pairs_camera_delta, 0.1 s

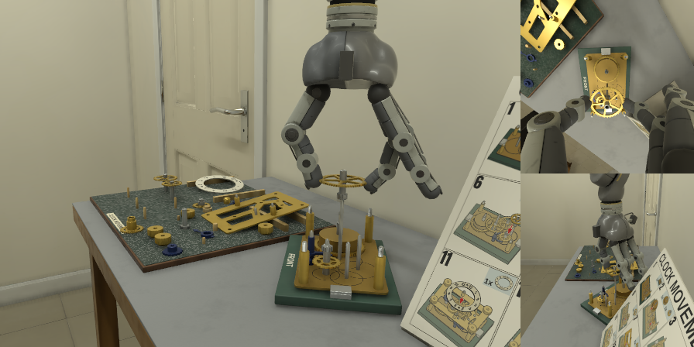R 108 0 565, 0 97 24, 97 6 -24, 51, tips 0 -39 176, 30 101 174, 0 35 178, -30 103 173. Base. Camera 267, 1 -97 -22

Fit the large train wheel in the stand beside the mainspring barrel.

position x=+0 y=+10 z=+3 grip=-15 thumb thumb_x=+0 thumb_y=+6 thumb_z=-2 index index_x=+0 index_y=+0 index_z=+0 middle middle_x=+0 middle_y=-10 middle_z=-2 ring ring_x=+0 ring_y=+6 ring_z=-4
